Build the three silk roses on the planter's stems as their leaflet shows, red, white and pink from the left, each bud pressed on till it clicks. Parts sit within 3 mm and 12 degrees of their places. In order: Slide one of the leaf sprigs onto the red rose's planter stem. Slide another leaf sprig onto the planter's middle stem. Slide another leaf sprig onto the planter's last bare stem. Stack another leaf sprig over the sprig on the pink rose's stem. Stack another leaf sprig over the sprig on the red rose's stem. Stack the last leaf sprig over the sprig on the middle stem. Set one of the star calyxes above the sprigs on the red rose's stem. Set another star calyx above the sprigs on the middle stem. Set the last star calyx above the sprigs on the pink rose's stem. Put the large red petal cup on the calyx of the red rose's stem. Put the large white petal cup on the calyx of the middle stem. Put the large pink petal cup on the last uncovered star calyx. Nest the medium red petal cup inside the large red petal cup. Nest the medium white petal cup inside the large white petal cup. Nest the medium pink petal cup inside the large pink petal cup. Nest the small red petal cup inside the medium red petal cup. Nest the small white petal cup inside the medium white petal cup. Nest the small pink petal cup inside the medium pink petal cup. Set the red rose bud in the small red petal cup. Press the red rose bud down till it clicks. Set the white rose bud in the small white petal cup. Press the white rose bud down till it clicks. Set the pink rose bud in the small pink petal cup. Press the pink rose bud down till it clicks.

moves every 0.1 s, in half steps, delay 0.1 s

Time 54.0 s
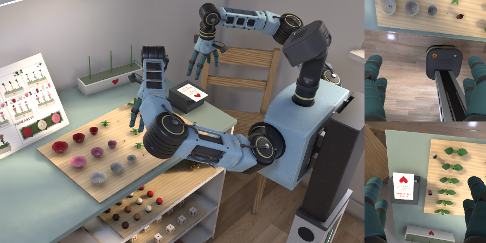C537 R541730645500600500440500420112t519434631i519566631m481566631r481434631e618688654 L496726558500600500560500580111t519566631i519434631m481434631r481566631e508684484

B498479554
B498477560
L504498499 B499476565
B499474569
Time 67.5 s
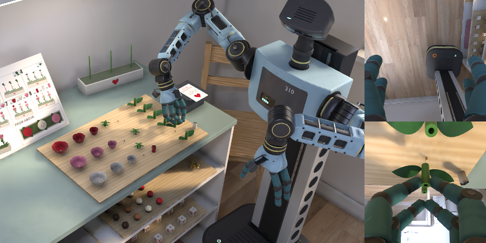C537 R521777626538587468565500576008t519489631i519513631m481507631r481493630e543696698 L579726489500600500436500577111t519566631i519434631m481434631r481566631e654685485

R440452515500546500500
R434456518500548500500
R430458519500550500500
R430460521498550500500
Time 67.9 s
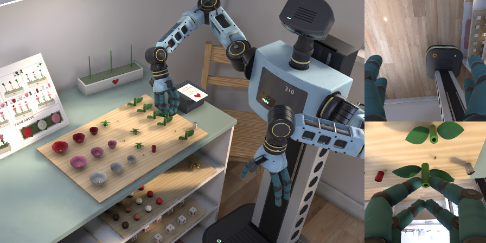C537 R512769629529587460581500558008t519489631i519513631m481507631r481493630e548694700 L579726489500600500436500577111t519566631i519434631m481434631r481566631e654685485

R430460521498550500500
R429462523500550500500
R429464525500550500500
R427466527500550500500
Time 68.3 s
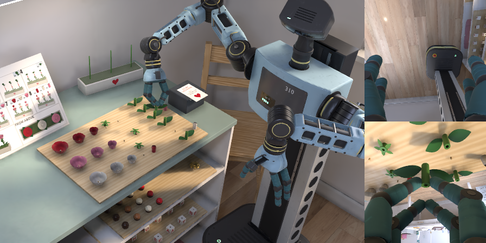C537 R498762633515587452596500529008t519489631i519513631m481507631r481493630e550692700 L579726489500600500436500577111t519566631i519434631m481434631r481566631e654685485

R430466531500550500500
R430466533500550500500
R433466536500550502500e504496501
R433466538500550502500
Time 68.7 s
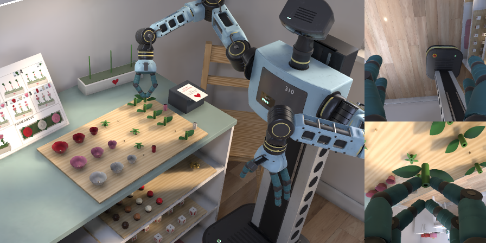C537 R485756638501587450600499501008t519489631i519513631m481507631r481493630e551690700 L579726489500600500436500577111t519566631i519434631m481434631r481566631e654685485

R436468542500550502500
R436470544500552500500
R436470548500552500500
R437470550500550500500
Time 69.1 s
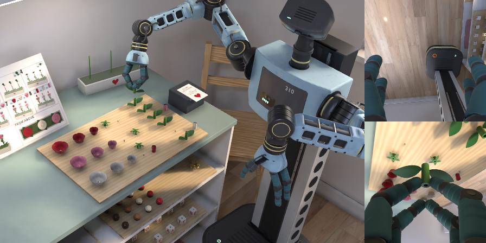C537 R474751645487587452596499472008t519489631i519513631m481507631r481493630e551689700 L579726489500600500436500577111t519566631i519434631m481434631r481566631e654685485

R439470552500550502500
R441472553500550502500
R444472555500550502500
R444472557500550502500
